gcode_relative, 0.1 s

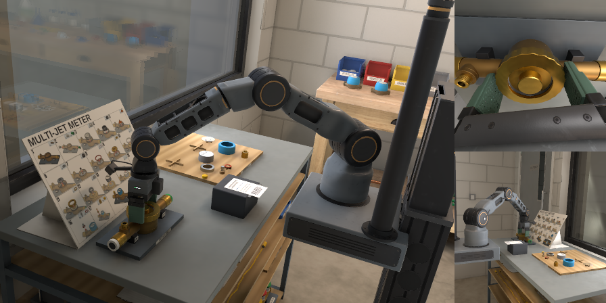R 531 341 71, 0 0 -100, 22 -97 0, 89. Base. Camera -25 1240 694, 32 -87 -38, -92 -39 10

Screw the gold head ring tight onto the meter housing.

G91 G1 X0.0 Y0.0 Z0.0 A0.0 B0.0 C0.0 S77.0
